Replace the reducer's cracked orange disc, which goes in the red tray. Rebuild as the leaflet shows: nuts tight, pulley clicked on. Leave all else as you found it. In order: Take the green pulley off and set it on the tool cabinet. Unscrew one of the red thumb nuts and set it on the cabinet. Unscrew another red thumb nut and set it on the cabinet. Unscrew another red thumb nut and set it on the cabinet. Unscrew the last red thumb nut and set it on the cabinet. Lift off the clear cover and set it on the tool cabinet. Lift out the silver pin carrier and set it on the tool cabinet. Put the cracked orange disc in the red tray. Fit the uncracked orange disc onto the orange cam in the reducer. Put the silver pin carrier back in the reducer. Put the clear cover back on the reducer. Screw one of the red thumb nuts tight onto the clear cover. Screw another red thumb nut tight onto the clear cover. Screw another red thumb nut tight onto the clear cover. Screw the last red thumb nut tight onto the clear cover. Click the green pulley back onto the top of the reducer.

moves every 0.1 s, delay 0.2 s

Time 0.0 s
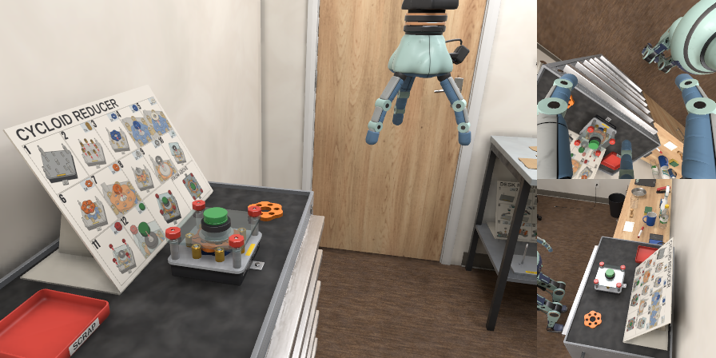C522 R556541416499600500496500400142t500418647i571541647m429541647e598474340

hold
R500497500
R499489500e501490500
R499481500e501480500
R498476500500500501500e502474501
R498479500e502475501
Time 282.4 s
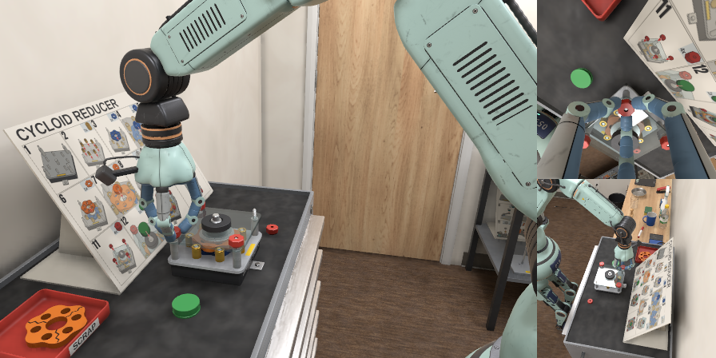C522 R457580402500600500516500599018t500483645i515508644m485509645e528481366

R502499500500555500500
R502499500500554499500
R501499500500554499500
R501499499501554500500
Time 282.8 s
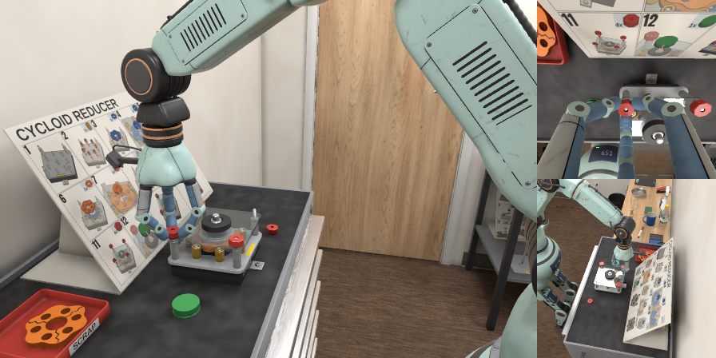C522 R457580403499600500582501557018t500483645i514508644m484509645e528481366

R501499499501551500500
R501499499500531500500i475486483
hold
R501499499500502500500
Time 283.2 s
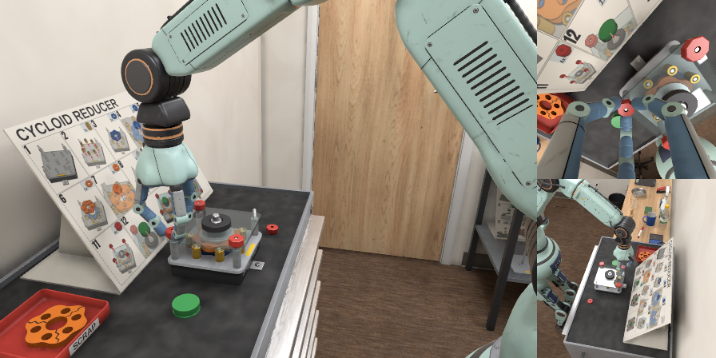C522 R458580403500600500599500484018t500483645i514509644m484508645e528481366

hold
hold
R500499500500498500500t500517491i480490488m520486487
R500499499500496500500t500506498i493496497m507495497
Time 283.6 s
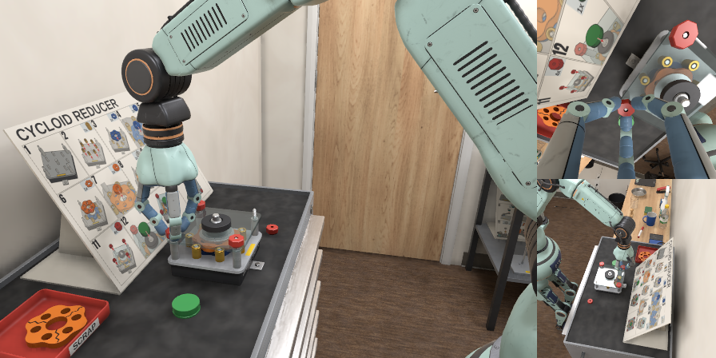C522 R458580403500600500598501482018t500483645i514508644m484508645e528481366

R500499499500487500500t500499500i501500500m499500500
R500499499500476500500t500497500i503501500m498502500
R500500499500462499500t500497499i503502499m497502499
R501500500500451499500i502501500
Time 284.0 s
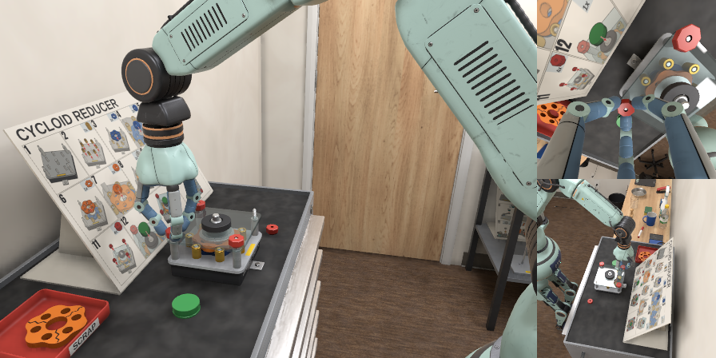C522 R457579403499600500600501501023t500481646i516509645m482509646e528481366

R501500500499447500500t500499500m499501500
R500500501499445500500t500498501i501501501m499501501
R500500501500445500500t500497501i502501501m498501501
R500500500500446500500i503502501m498501501
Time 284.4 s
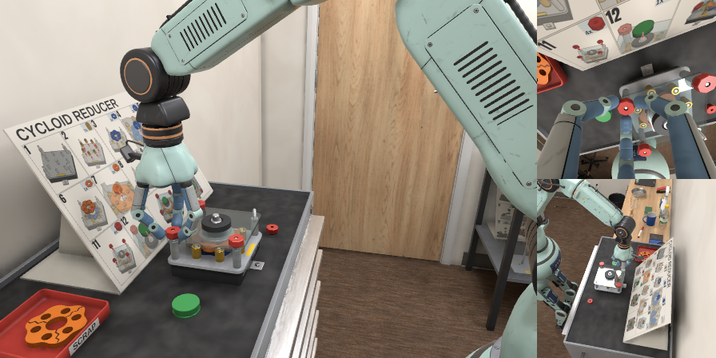C522 R458579402500600500571500571027t500478646i518510645m480511645e528481366

R500500499499444500500t500498500
R500500500499445500500m499501501
R500500501500445500500
R500500500500446500500i501501501
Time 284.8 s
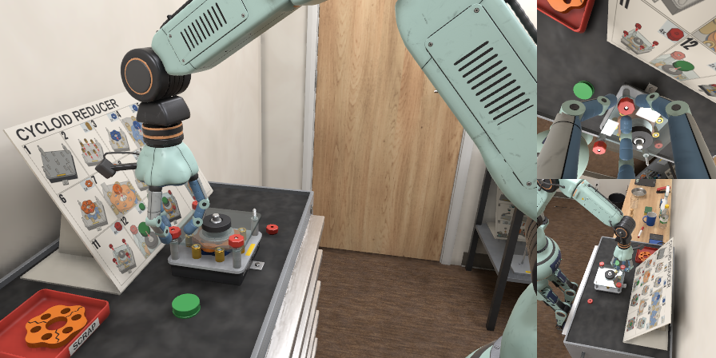C522 R458579402500600500496500600033t500476646i521512646m479512646e528481366

R500500499500446500500t500499501
R500500500499445500500
R500500500499445500500
R500500500500445500500
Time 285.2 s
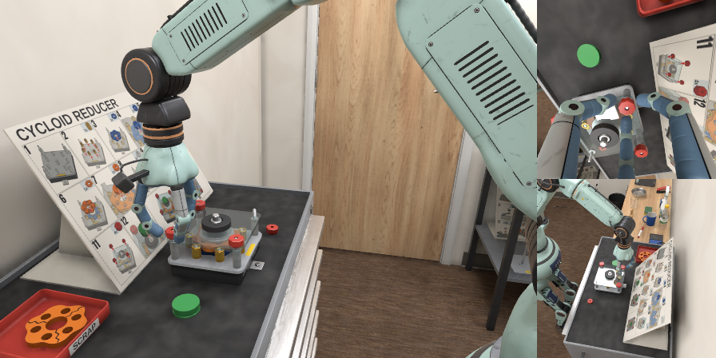C522 R458579402500600500432499573034t500475647i522513647m478512647e529481366

R500500500500445500500
R500500500500445500500
R500500500500445500500
R500500500500449500500
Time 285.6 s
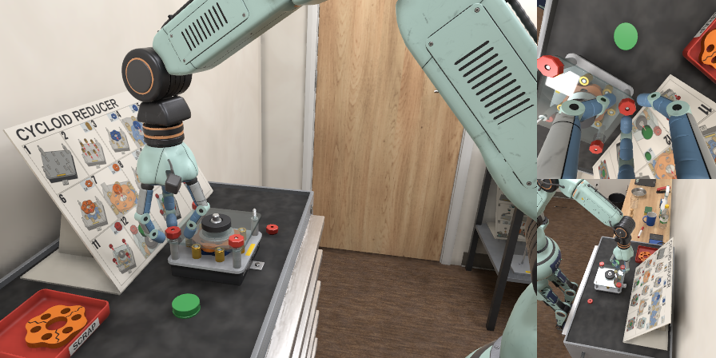C522 R458579402500600500400500501035t500474647i522513647m478512647e529481366

R500500500500468499500
R500500500500488499500
R499500500500498500500
hold
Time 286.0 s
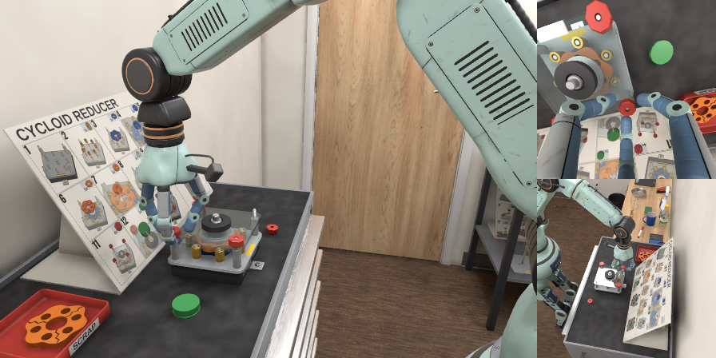C522 R458579402500600500417500445035t500474647i522513647m478512647e528481366

R500500500t500506500i496497500m504498500
hold
Rt500506500i495497500m505498500
Rm502499500
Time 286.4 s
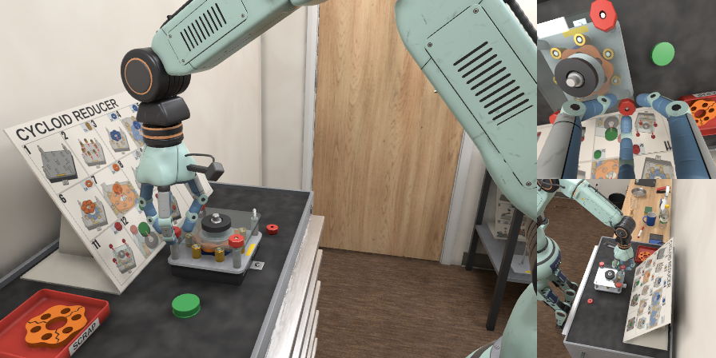C522 R458579402500600500417500444028t500479647i520511647m481511647e528481366

Rt500508497i491495496m509495496
Rt500515493i482490490m518490490
R500500500500504500500t500515492i481489489m518489489
R500499500500522500500t500513493i483490490m516490490
R500499500500541500500t500512494m515490492
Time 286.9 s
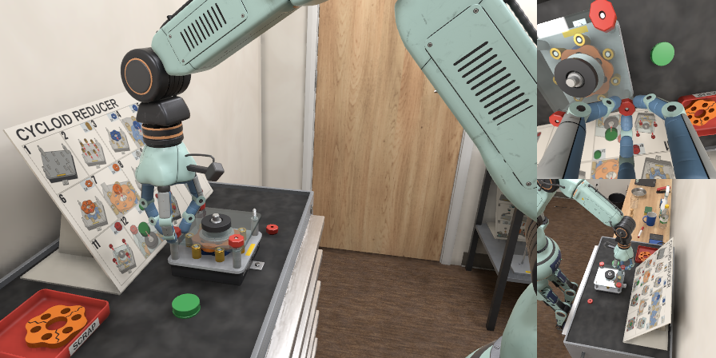C522 R458580402500600500416500446019t500483646i516509646m485510646e528481366

R500499500500549500500t500514493i482489489m517489490
R500499500500552500500t500517491i478487486m520487487
R500499500500552500500t500519489i475486483m523485484
R500499500501553500500t500520489i474486483m523484484
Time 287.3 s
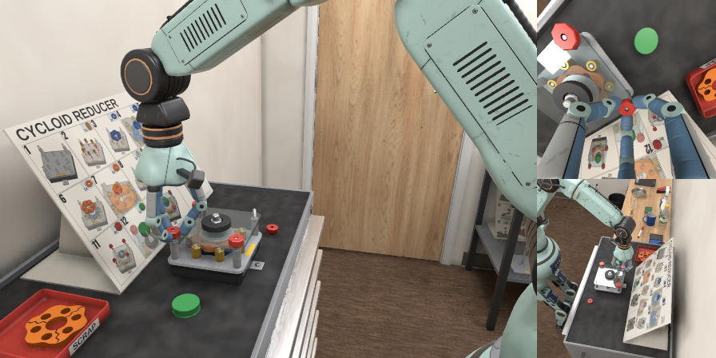C522 R458580402500600500400500501019t500483646i516509646m485510646e528481366

R500499500501553500500
R500499500500553500500i475486483
R500499501500552500500
R500499501501552500500
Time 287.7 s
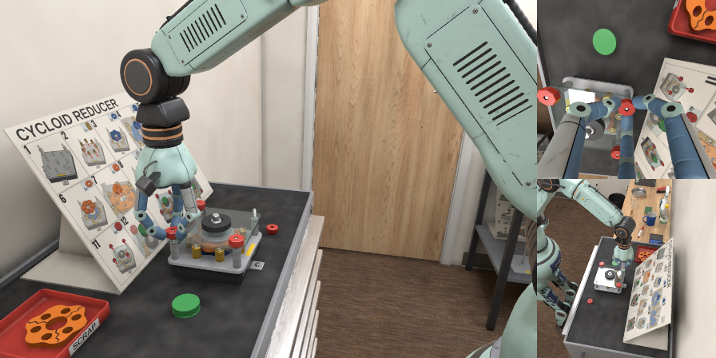C522 R458580402500600500438500578018t500483646i515509646m486509645e528481366

R500499500501552500500t500519489i476487484m522485485
R501499501500552500500
R501499501500553500500
R500499501501552500500
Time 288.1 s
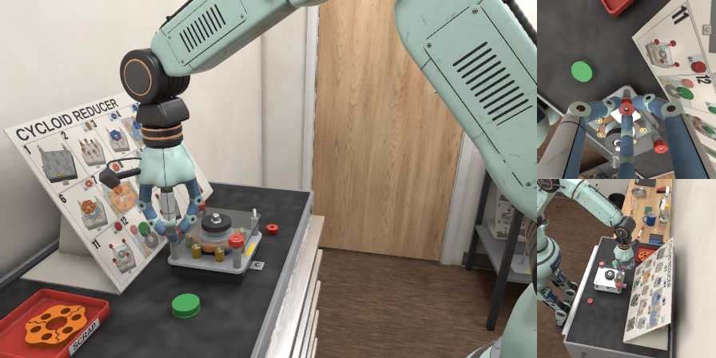C522 R457580402500600500501500600019t500483646i516509646m486509645e528481366

R500499500501552500500t500522488i474486482m523484483
R500499500501552500500t500523487i473485481m525484482
R501499501500552500500
R501499501500552500500
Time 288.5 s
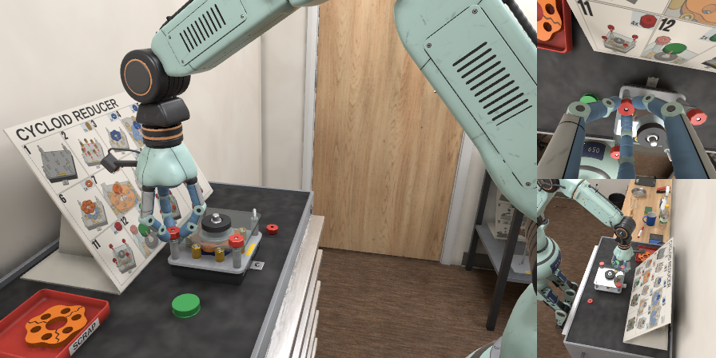C522 R457580402500600500571500570018t500483646i515509646m485509645e528481366

R500499501501552500500
R500499500501549500500t500522487i474485482m524483482
R501499500500531500500
R501499501500511500500
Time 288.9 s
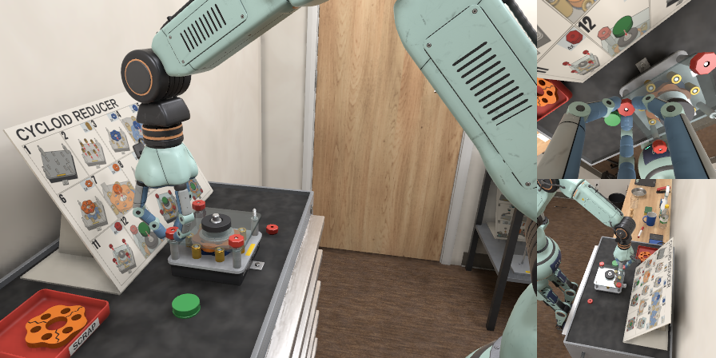C522 R457580402500600500600500500018t500483646i515509645m485509645e528481366

Rt500520489i477486485m522485485
Rt500522488i476485483m524484483
Rt500518491i480488487m520487487
R500499501500498500500t500506497i493496496m507495496
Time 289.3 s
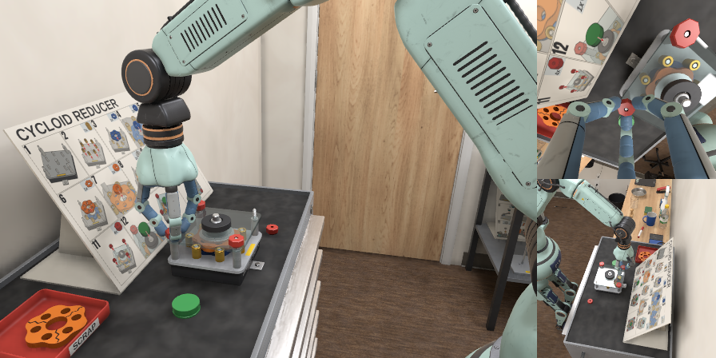C522 R458580402499600500598501482018t500483646i515509645m485508646e528481366

R500499500500496500500t500499500i501501500m499500500
R501499500500487500500t500497500i503501500m498501500
R501499500500476500500t500495500i504502500m496502500
R500500500500462500500t500494500i505502500m496504500
R500500500500451500500t500494500m496503500
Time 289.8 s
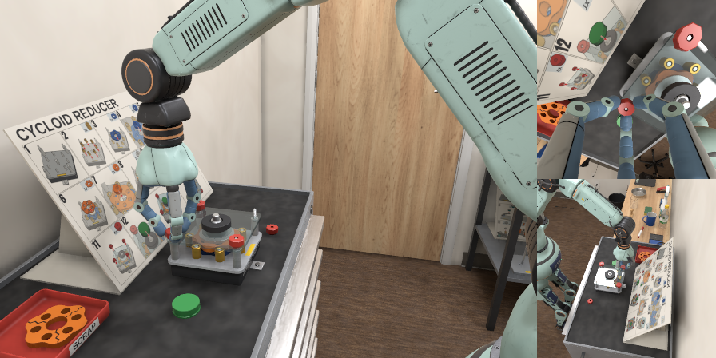C522 R458579403499600500600501496024t500480646i517510646m482509646e529481366

R500500500500446500500t500497501
R500500500500449500500t500499500
R500500500500468500500
Ri501501501m500500501
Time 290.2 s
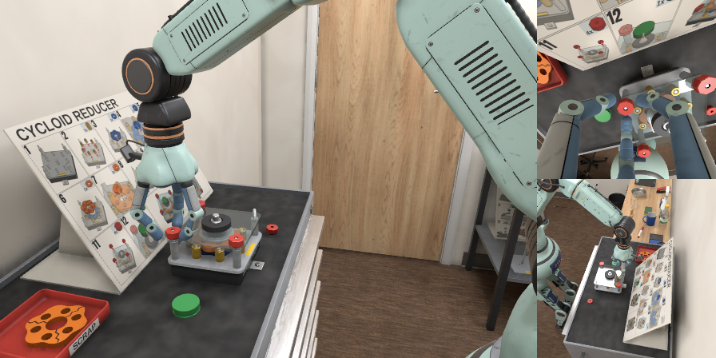C522 R458579403499600500572500570034t500474647i521512646m478512646e529481366

hold
hold
Rt500504500i496497500m504497500
Ri495497500m505497500
Rt500504501i495497500m505497500
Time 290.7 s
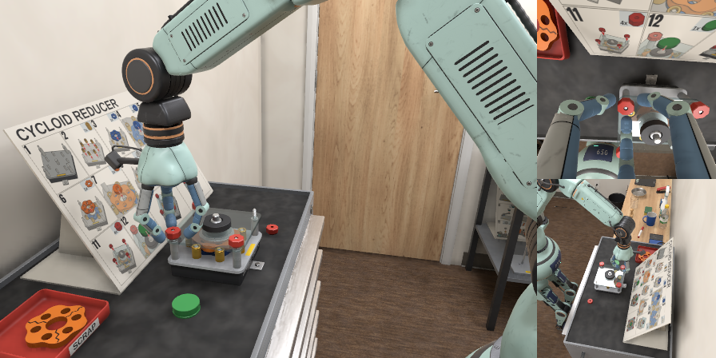C522 R458579403499600500565500576035t500474646i522513647m478513647e529481366

Rt500504501i495497500m504498500
Rt500505500
Rt500507497i491495496m509495496
Rt500514493i481490489m519489489
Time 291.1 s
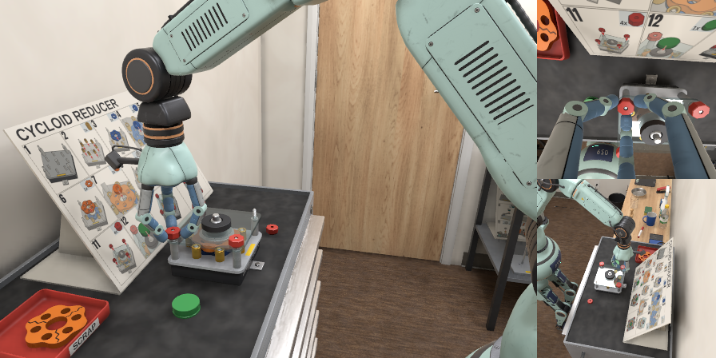C522 R458579403499600500565500576024t500479647i517510647m483509647e529481366

Rt500516491i479488486m521488486
R500500500500508499500t500512494i484491491m516491491
R500499500500524499500t500511495i485492492m515492492
R500499500500536499500t500513494i482491490m517490490
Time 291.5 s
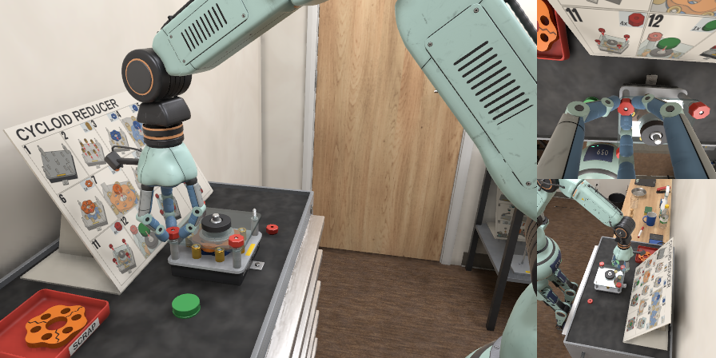C522 R458580403500600500569500573019t500481646i515508646m486509646e528481366

R500499500500540500500t500515492i479490487m520488487
R500499500501540500500t500517491i477489485m522486485
R500499500501541500500t500519490i475488483m524485483
R500499500500531500500t500521489i473487482m526484481
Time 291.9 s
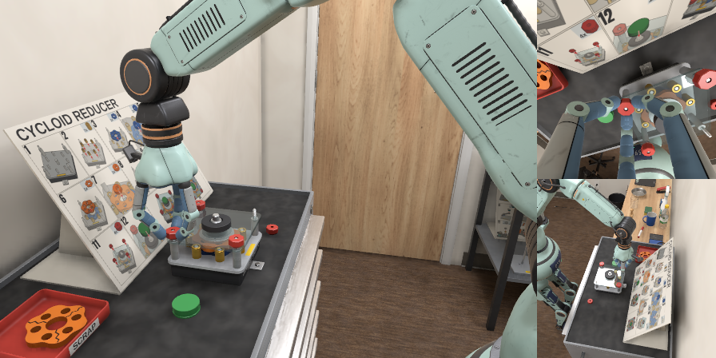C522 R458580402501600500598499518019t500482646i515508646m486509646e528481366

R500499500500516500500t500519490i474488483m524485483
Rt500518491i476489485m523485484
Rt500514493i480491488m519487488
hold
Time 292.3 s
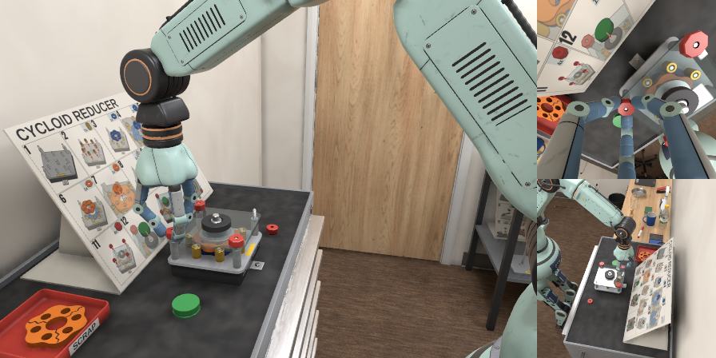C522 R458580402501600500600499496019t500482646i515508646m485509646e528481366

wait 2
R500498501
hold
Rt500515492i478491487m521486486
Rt500518491i476489485m524485484
Rt500520489i473487482m526484481
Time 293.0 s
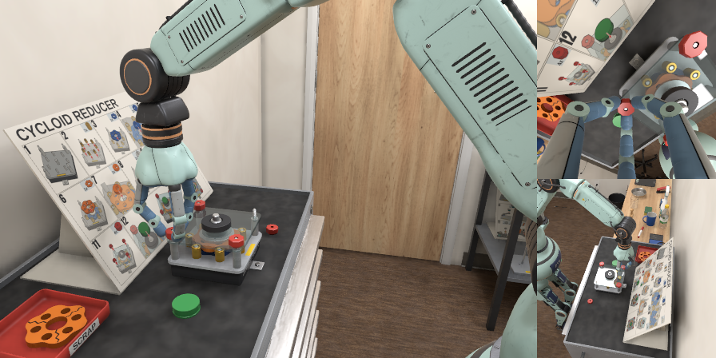C522 R458580402501600500600499496019t500482646i515508646m485509646e528481366

R500498500t500516492i478490487m522487486
Rt500505497i492496496m508495496
Rt500499500i501501500m499500500
Rt500497500i503502500m497501500
R500498500t500495500i504503500m496502500
R500499500t500492500i507505500m493504499
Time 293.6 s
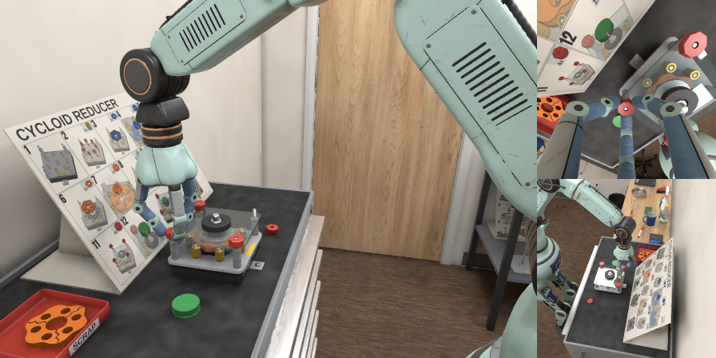C522 R458579403500600500600500496023t500480646i516509646m483510647e528481366

Rt500494501m494504500
Ri504502500
hold
hold
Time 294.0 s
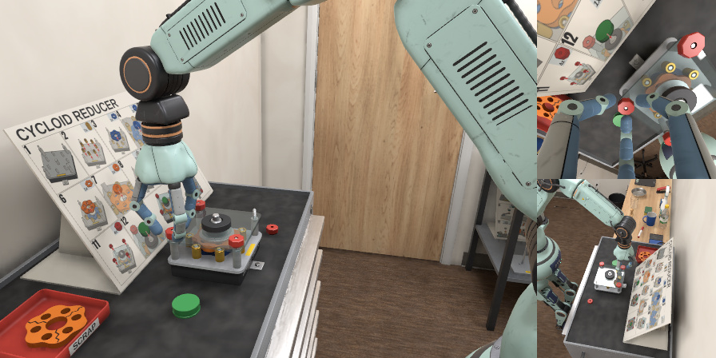C522 R458579403501600500600499496038t500473647i523513646m477514646e528481366

R500499500
hold
R500497500500498500500
R500489500500488500500
R502481502500477500500
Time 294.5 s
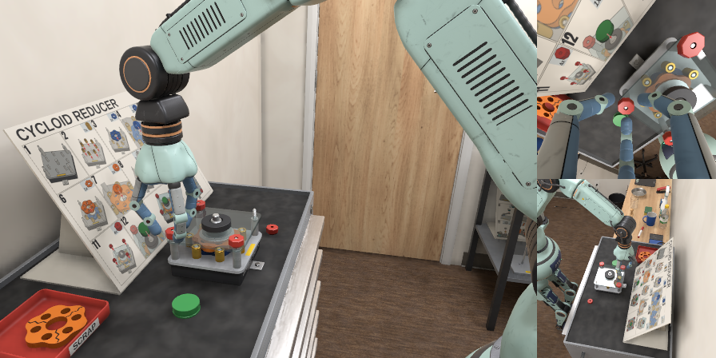C522 R458579403501600500600499497038t500472647i523513646m476514646e528481366

R511480509500466500500
R521484518499457500500
R529490526499452500500
R533495531499450500500
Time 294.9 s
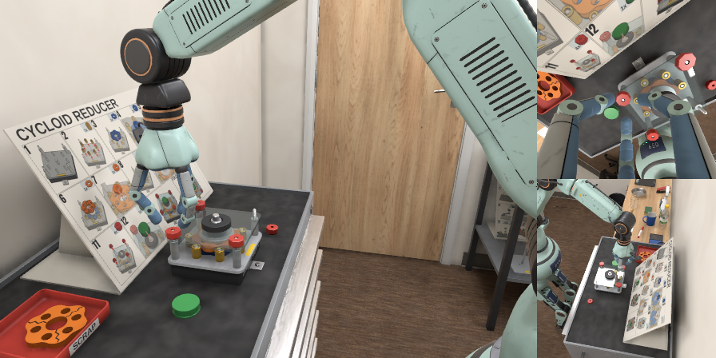C522 R462571407500600500590500545038t500473647i523513646m476514646e533478366

R536499532499448500500
R536501531500449500500
R536504532500449500500
R534507530500451499500
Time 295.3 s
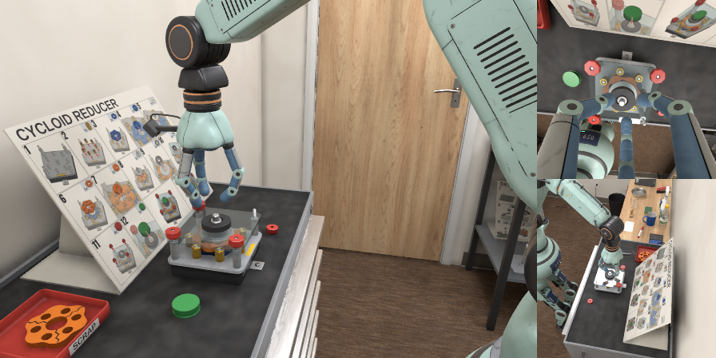C522 R475570418500600499544501590038t500473647i523513646m476514646e540475369

R527508525500459499500
R521508518500468500500
R517514514500470500500
R514521512500468500500
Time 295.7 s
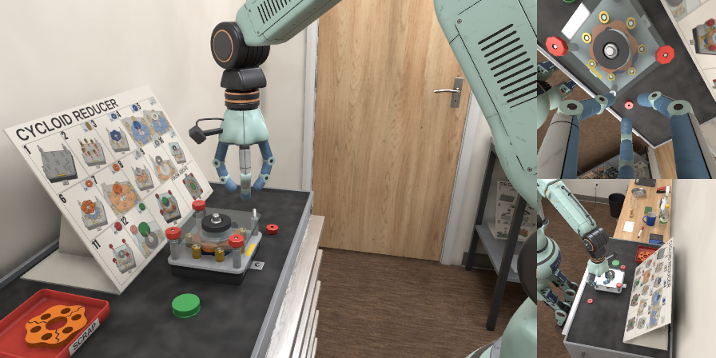C522 R489572430500600500479500598038t500473647i523513646m476514646e544474373

R515530514500461499500
R517534515500457500500
R514531512500464500500
R510522508500475500500
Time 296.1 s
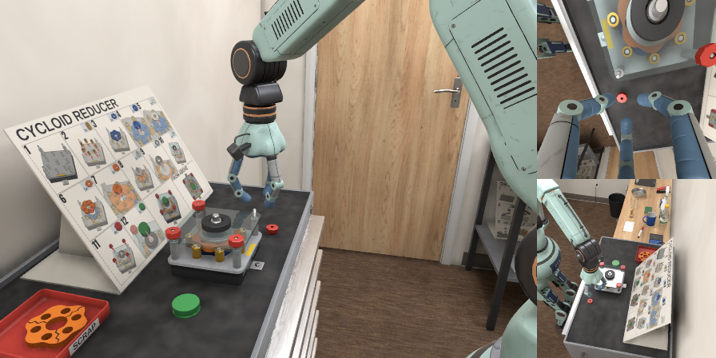C522 R497585437500600500427501568038t500473647i523513646m476514646e543477379

R505512503500487500500
hold
R500500500
hold
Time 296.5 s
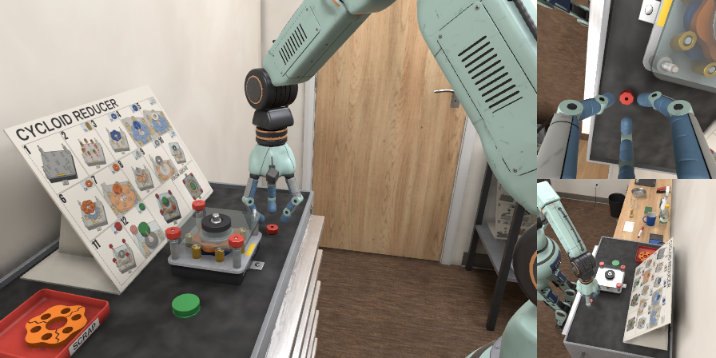C522 R499591439500600500413501549038t500473647i523513646m476514646e542479382

hold
hold
hold
R500501500
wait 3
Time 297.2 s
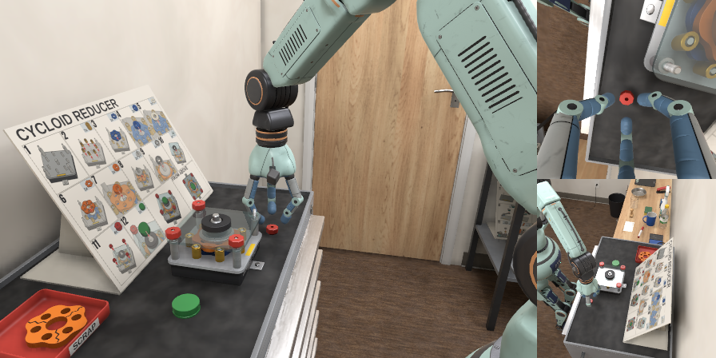C522 R499591439500600500413501549038t500473647i523513646m476514646e542479382

R500509500500499500500
R500517500
R500517500
R500512500
hold
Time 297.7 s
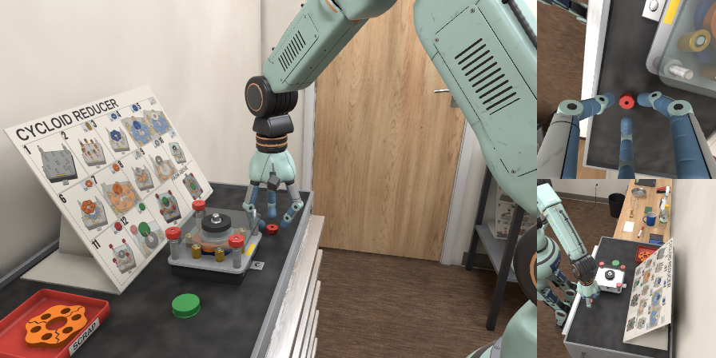C522 R499596439501600500412501548038t500473647i523513646m476514646e541481384

R500502499
hold
R500500500
Rt500506500i496498500m505497500
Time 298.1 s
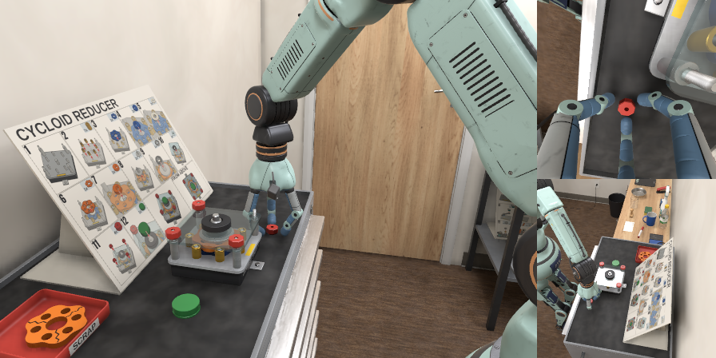C522 R499598439501600500412501548038t500473647i523513646m476514646e540482384

Ri492496500m509495500
Rt500506500i496498500m504498500
Rt500506500i496498500m505497500
Rt500503499i497498499m503498499
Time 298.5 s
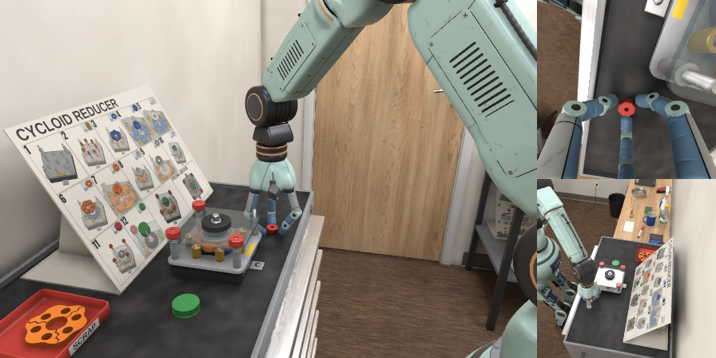C522 R499598439500600500412501548026t500478647i518510646m482510647e540482384

Rt500511495i487492494m514492493
Rt500506498i494497498m506496497
Rt500514494i484491491m517490491
Rt500522488i474485482m526485482
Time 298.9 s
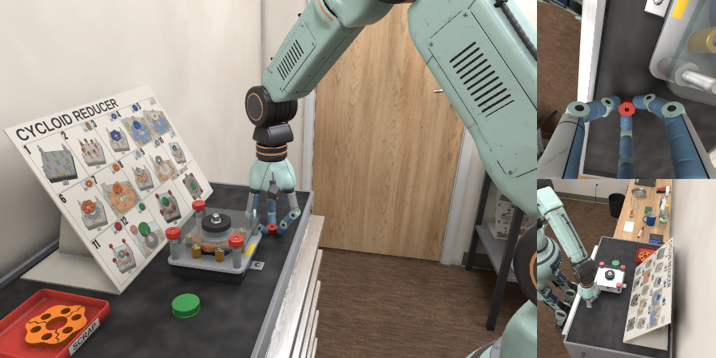C522 R499598439500600500412501548020t500482646i516509646m484509646e540482384

Rt500524486i471483479m529484479
R500498500t500522488i473484481m527485482
R500490500500498500500t500521488m526486482
R499480499500494500500t500520489i474484482
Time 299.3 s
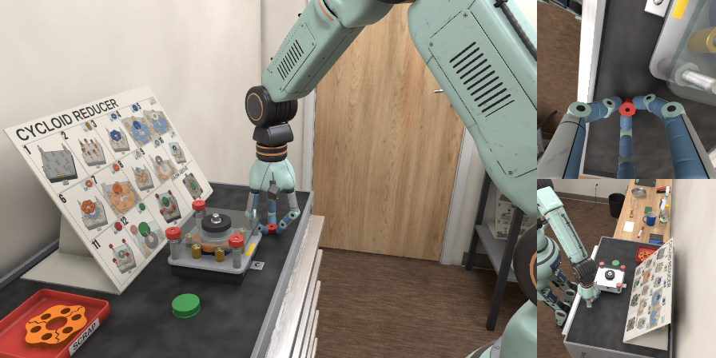C522 R499598439500600500412501548018t500484645i516509646m485508645e540482384

R498469495500481500500m525487483
R496461492500466500500
R495465490500456500500
R494475490499453500500
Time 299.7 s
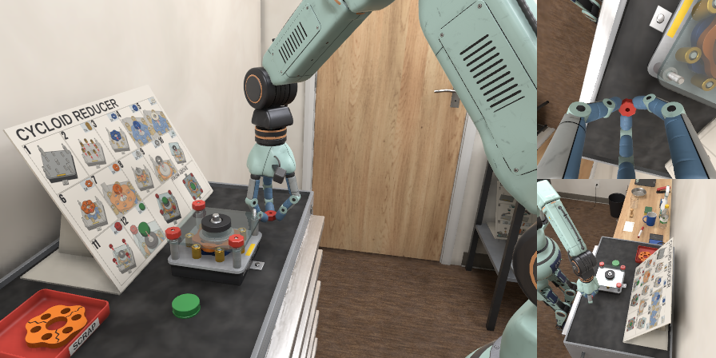C522 R498583437500600501401500513018t500484645i516509646m485508645e544477379

R494482490499451500500
R494486489499450500500
R494487488499449500500
R494488489500451500500
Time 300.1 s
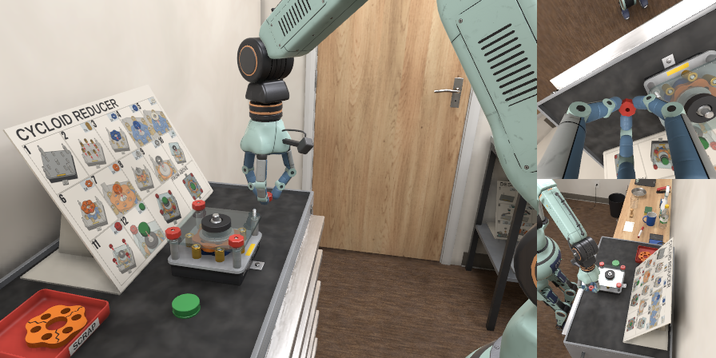C522 R496576433500600500413500450018t500484645i516509646m485508645e546474374

R495491489500450500500
R495493489499449500500
R494494489499449500500
R494496490500452500500
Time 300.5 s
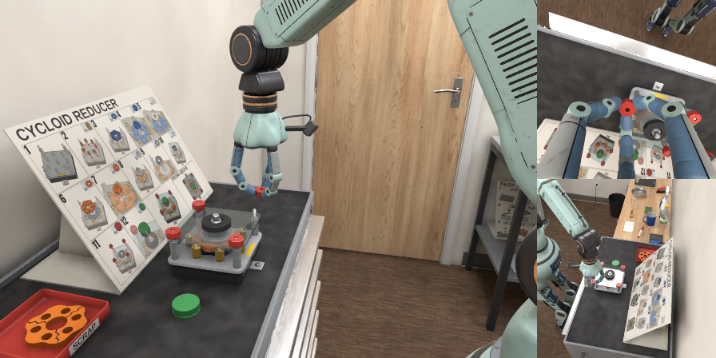C522 R493572427500600500480500402018t500484645i516509646m485508645e547472370

R495499490500456500500m526488484
R496503492499463500500
R498510495499475500500
R499515498500489500500
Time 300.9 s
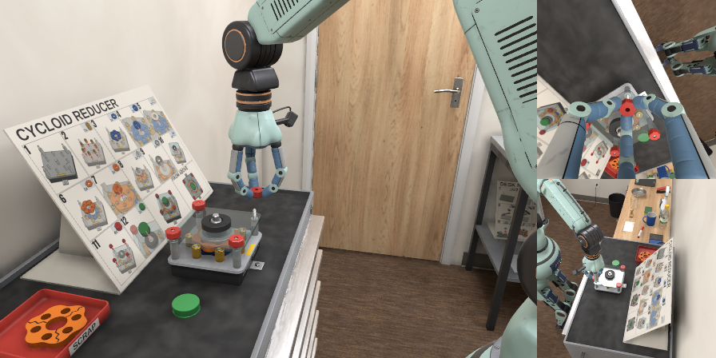C522 R491572423500600500539500408018t500484645i516509646m486509646e547471368

R499511499500496500500
Rt500519490i475485483m525488484
hold
hold
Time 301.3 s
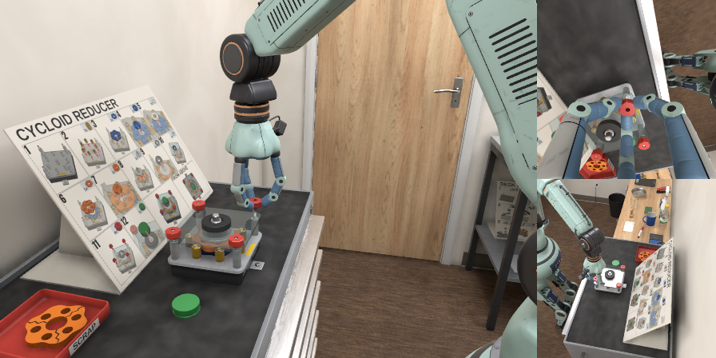C522 R491576423500600500545500411018t500484646i516509646m486509646e545472369

R500503500
R499507500501500501500
R499508500
R500507500
R500505500
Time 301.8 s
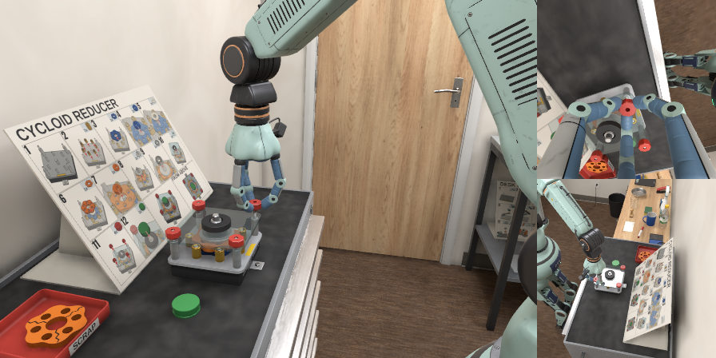C522 R490578423500600501545501411018t500484646i516509646m486509646e545473369

R500502500
hold
hold
R500500500500522500500t500518491m524489485
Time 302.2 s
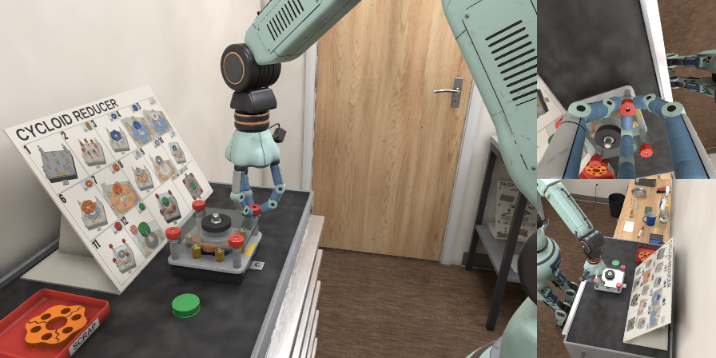C522 R490579423500600501545501411018t500484646i516509646m486509646e545473370

R500500500500545500500
R500500500500553500500
R500500500500553500500i475486484
R500500500500554500500t501518491i476487484m522489486
